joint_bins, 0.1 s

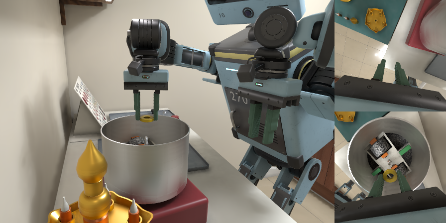R joints 123 -6 -83 56 95 -99 -1, 545 68 1069, 0 1 -100, 90 -44 0, 36. L joints 152 66 -111 123 -70 94 -124, 389 312 1079, 1 0 -100, 2 -100 0, 27. Torso joints 431. Base. Camera 770 636 1261, -43 -86 -28, -90 44 2

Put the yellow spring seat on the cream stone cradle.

127 122 128 119 126 129 120 62 128 128 128 128 128 128 128 62 128 128 128 128
